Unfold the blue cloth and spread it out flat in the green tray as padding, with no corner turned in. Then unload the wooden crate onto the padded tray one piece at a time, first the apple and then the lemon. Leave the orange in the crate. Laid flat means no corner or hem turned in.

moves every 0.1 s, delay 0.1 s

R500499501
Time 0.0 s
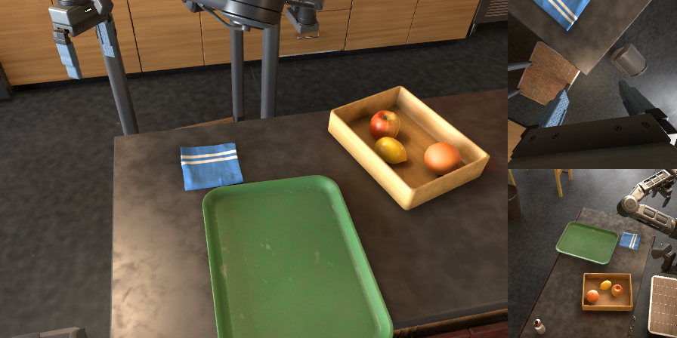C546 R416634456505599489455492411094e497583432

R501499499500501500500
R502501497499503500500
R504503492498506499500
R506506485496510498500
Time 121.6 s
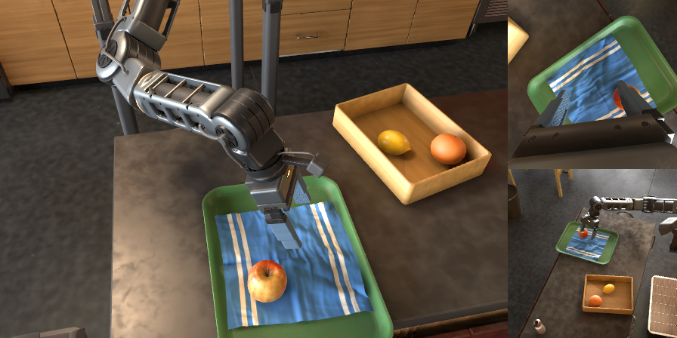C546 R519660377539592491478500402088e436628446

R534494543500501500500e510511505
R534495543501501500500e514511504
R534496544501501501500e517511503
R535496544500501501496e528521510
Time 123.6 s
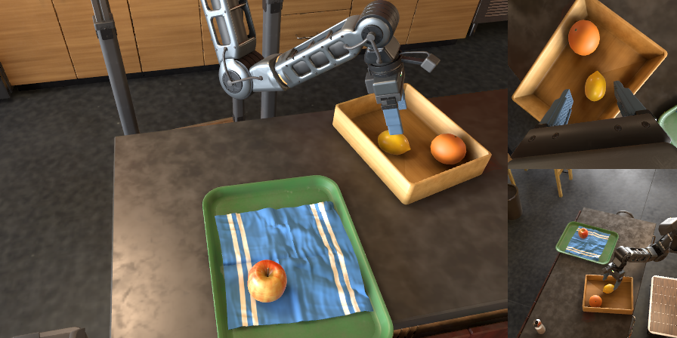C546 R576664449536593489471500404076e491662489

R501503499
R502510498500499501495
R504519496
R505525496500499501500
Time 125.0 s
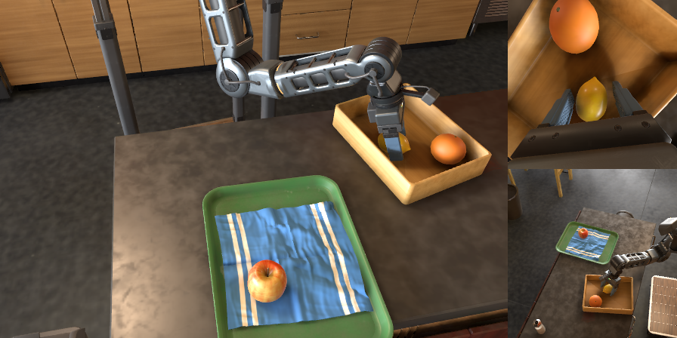C546 R580682447534593490473500404071e489664493

R499498501500500500496
hold
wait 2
R500498501500500500496
hold
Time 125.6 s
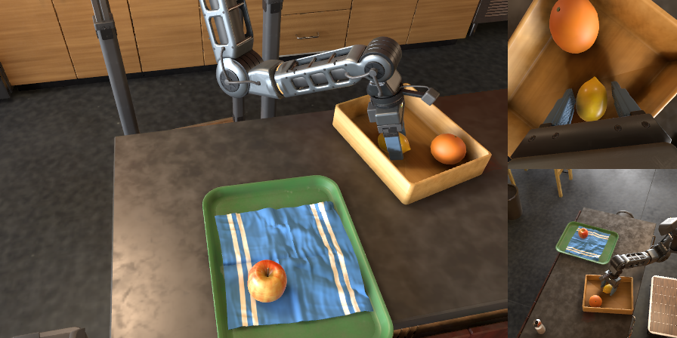C546 R580682447534593490473500404063e489664493

R499498501500500500496
hold
R499499500500500500496
hold
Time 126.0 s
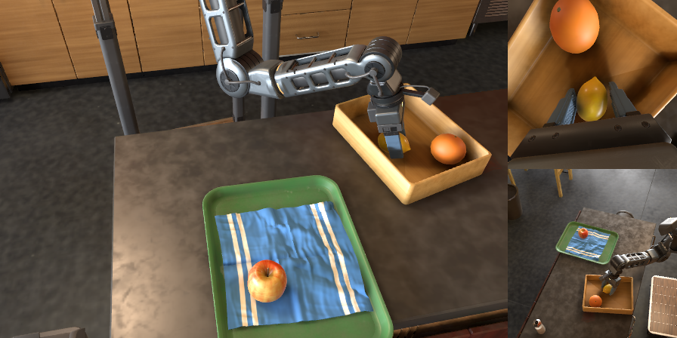C546 R580682447534594490473500404056e489664493

R499498500500500500496
R499498501
R500498501500500500496
hold
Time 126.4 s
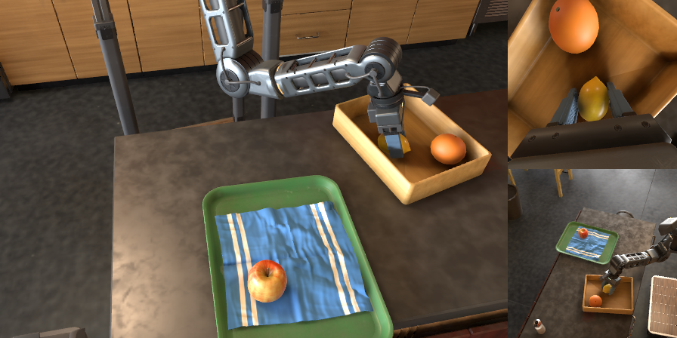C546 R580682447534594490473500404052e489664493

R499498501500500499496
R499498501500500499505
hold
hold
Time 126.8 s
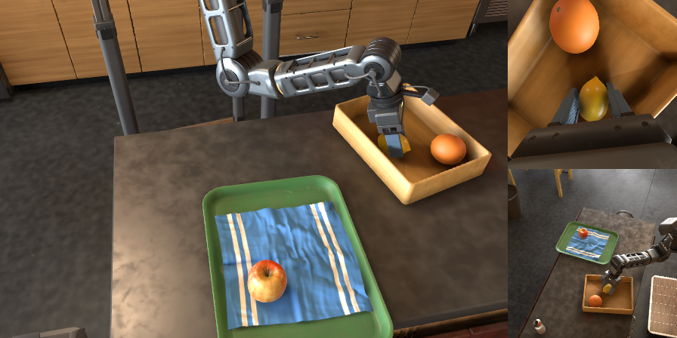C546 R580682447535593491473500404050e489664493

R499492500
R499485500
R499474501
R499465501
R499457500
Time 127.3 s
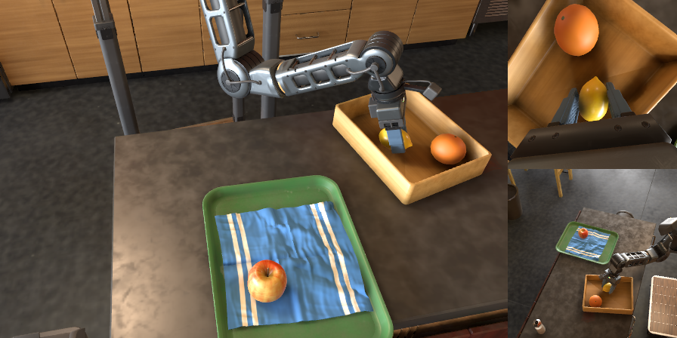C546 R580675447535593491473500404050e491662490

R497456498
R489462489500501501500
R479471477500502501500
R471483466500503500500
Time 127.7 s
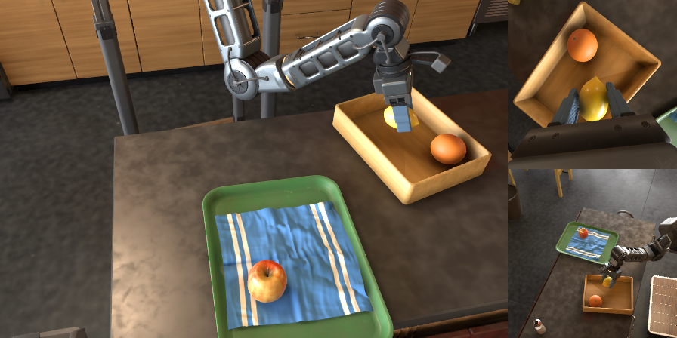C546 R577659443534594490472500404050e494658482

R467495462500504499500
R463500459500505500500
R463500460499505500500
R463499458499505500500e485497487
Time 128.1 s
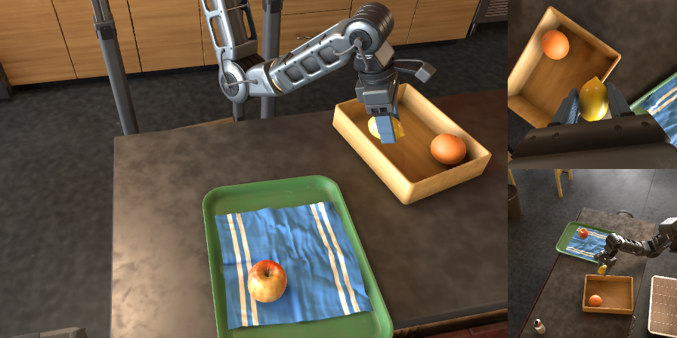C546 R565657429534593489467500406050e491658480

R464499459500504500500
R463499458500504500500
R464500459499504500500
R464503459499505500500
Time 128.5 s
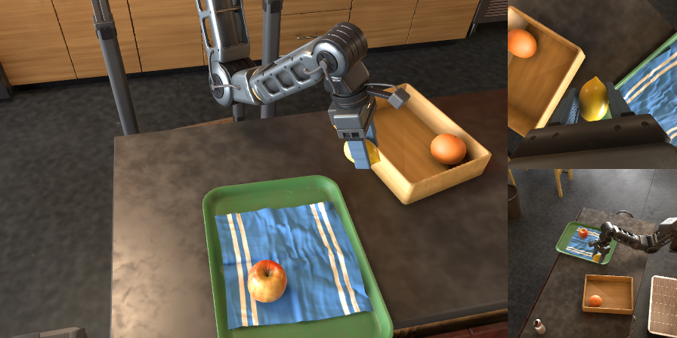C546 R550657412533593487461500408050e485657474

R465507461500505500500
R466515463
R469523466499501500500
R474529471
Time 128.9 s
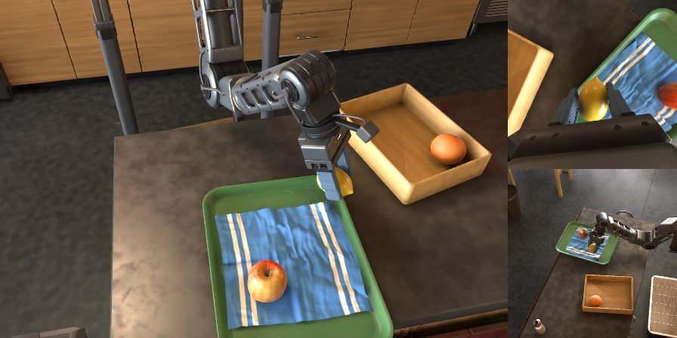C546 R534663393532593485456501410050e479655469

R478530476e488500498
R485527484
R490523491
R495519496
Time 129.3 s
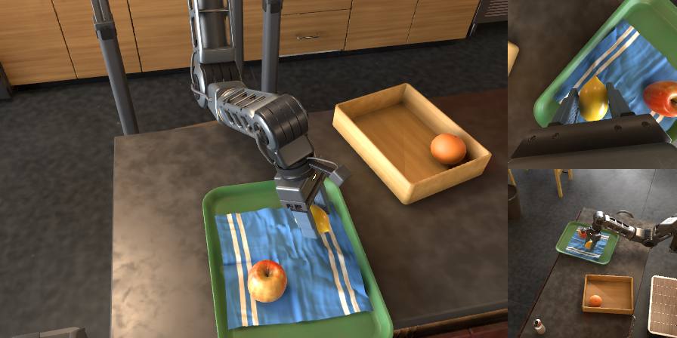C546 R526675384532593484456500410050e475655470

R498513499
R500505501500501500500
hold
R500498501
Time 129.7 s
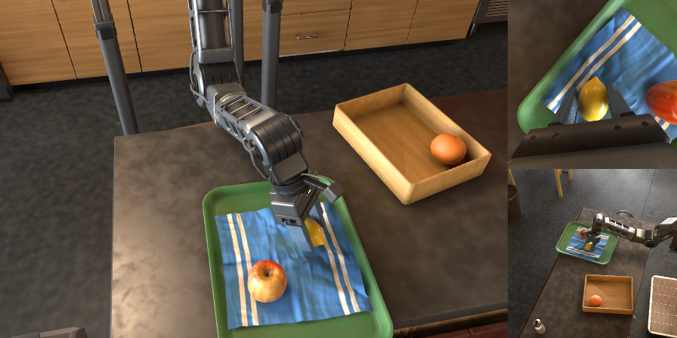C546 R526681383532593484456500410050e475656471

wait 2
R500500501
R500502501
R499503501
R499503501
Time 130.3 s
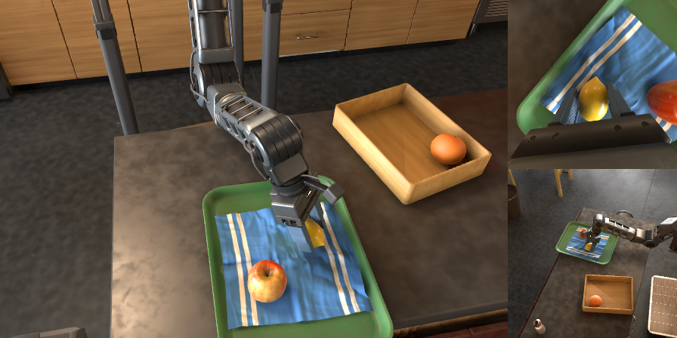C546 R526682383532593484455500410050e475656471

R499503501
R500503501
R500498501
hold
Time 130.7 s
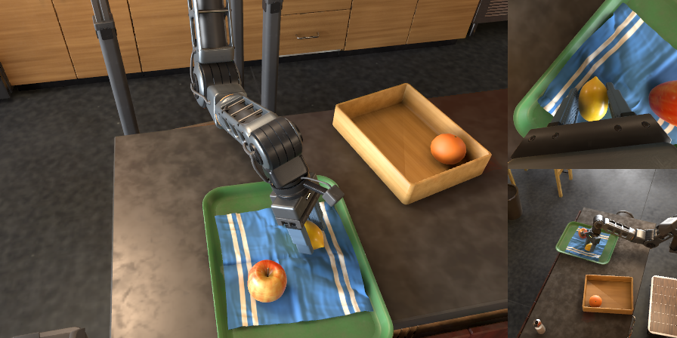C546 R526683383532593484455500410050e475656471

hold
hold
hold
hold
R499498501500500500524
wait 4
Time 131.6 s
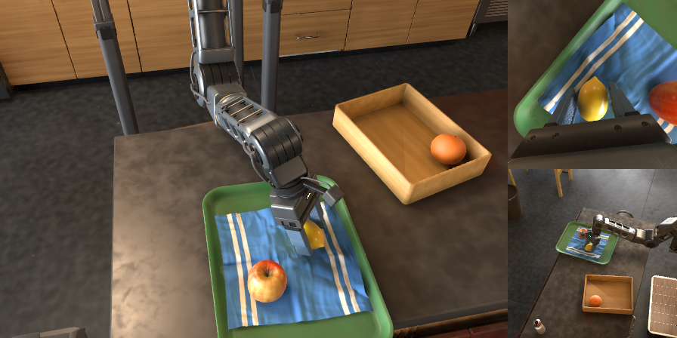C546 R526683383532593484455500410067e475656471

hold
hold
hold
R499494501
R499488502
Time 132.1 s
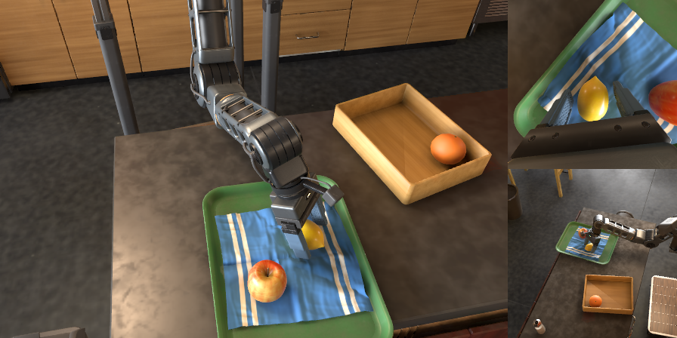C546 R526683383532594484455500410074e475656471

R497478502
R496470503
R494462503
R494459503
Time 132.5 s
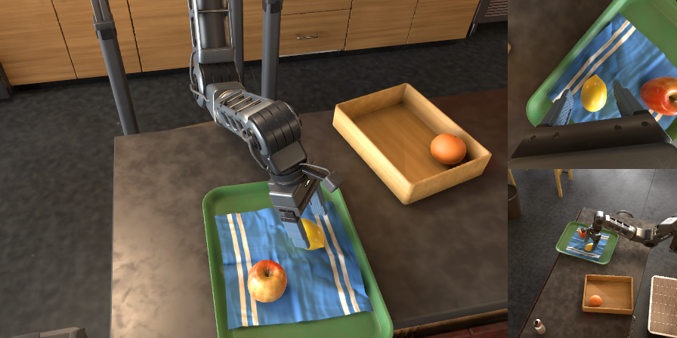C546 R524671384532593484455500411074e475654469

R494460503
R495464503500499500500
R497474503
R498484502
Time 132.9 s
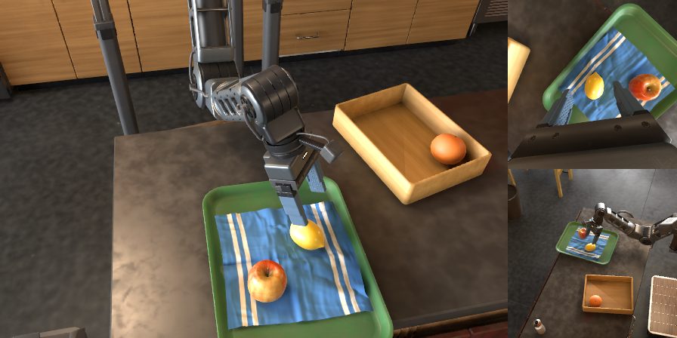C546 R522657384532593484456500410074e476651464

R499492501
R499496501
hold
hold
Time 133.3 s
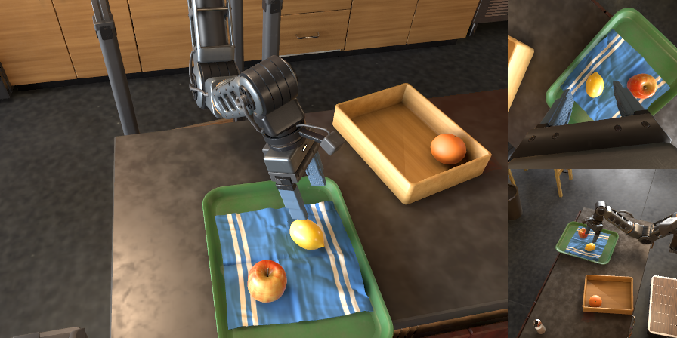C546 R522656385532593484456500410074e476651463

hold
hold
hold
hold
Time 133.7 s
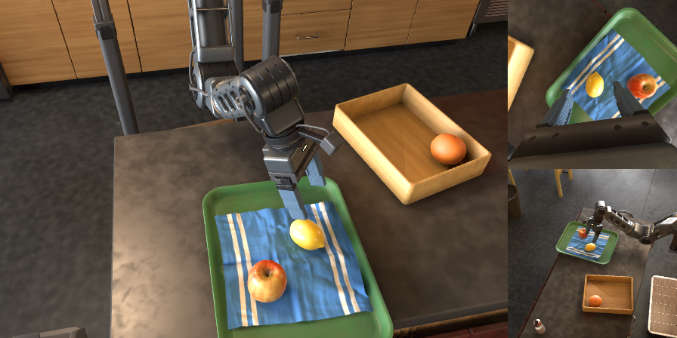C546 R522656385532593484456500410074e476651463

hold
hold
hold
hold
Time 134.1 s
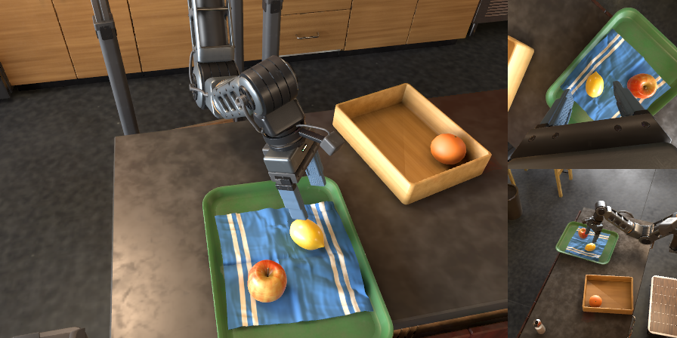C546 R522656385532593484456500410074e476651463

done
